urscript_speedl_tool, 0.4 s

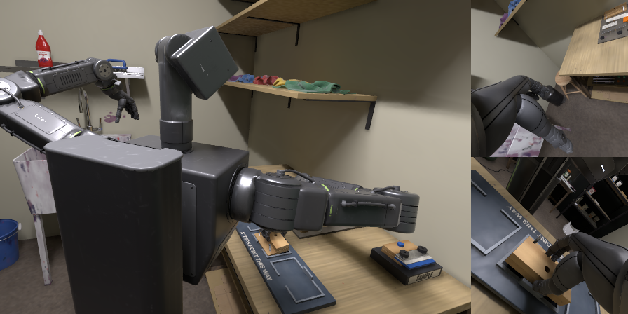R 161 513 725, -6 100 -1, -93 -5 -36, 42, tips 14 10 105, 20 65 105, 5 65 105, -9 36 47, -18 35 43. L -406 185 963, 0 100 0, -37 0 -93, 81, tips 13 10 103, 18 -89 104, 3 -90 105, -11 -90 102, -24 -88 86. Base. Camera 559, 2 31 95, 100 -6 0

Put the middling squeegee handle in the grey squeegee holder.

speedl(in_tool([0.000, 0.001, 0.002, 0.00, 0.00, 0.00]), a=5) # right
rq_move(117) # right
set_thumb([-0.003, -0.056, 0.008]) # right
set_index([0.002, 0.029, 0.004]) # right
set_middle([0.000, 0.028, 0.007]) # right
set_ring([0.000, 0.000, 0.000]) # right
set_little([0.000, 0.000, 0.000]) # right
speedl(in_tool([0.000, 0.000, 0.000, 0.00, 0.00, 0.00]), a=5) # left
rq_move(0) # left
set_thumb([0.000, 0.000, 0.000]) # left
set_index([0.000, 0.000, 0.000]) # left
set_middle([0.000, 0.000, 0.000]) # left
set_ring([0.000, 0.000, 0.000]) # left
set_little([0.000, 0.000, 0.000]) # left
set_base([0.000, 0.000, 0.000])
